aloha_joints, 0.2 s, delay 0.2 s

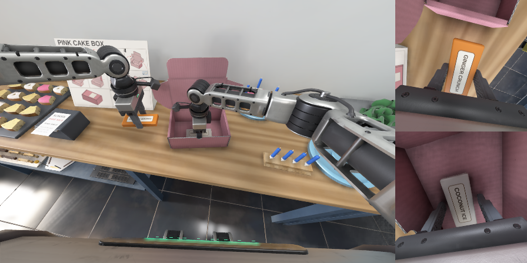R joints 71 8 -89 73 72 -83 -28, 466 9 17, 0 0 -100, 100 7 0, 66. L joints 98 48 -110 101 93 -76 -35, 452 224 112, 0 0 -100, -100 -6 0, 52. Torso joints 461. Base. Head 2 52. Camera 115 3 477, 62 2 -79, 3 -100 0
[1.718, 0.840, -1.912, 1.764, 1.622, -1.321, -0.608, 0.47, 1.238, 0.137, -1.554, 1.267, 1.261, -1.444, -0.491, 0.60, 0.461, 0.000, 0.000, 0.000, 0.033, 0.907]

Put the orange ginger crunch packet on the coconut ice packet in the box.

[1.706, 0.784, -1.903, 1.753, 1.622, -1.316, -0.560, 0.44, 1.328, 0.160, -1.519, 1.343, 1.333, -1.527, -0.456, 0.64, 0.463, 0.000, 0.000, 0.000, 0.033, 0.907]
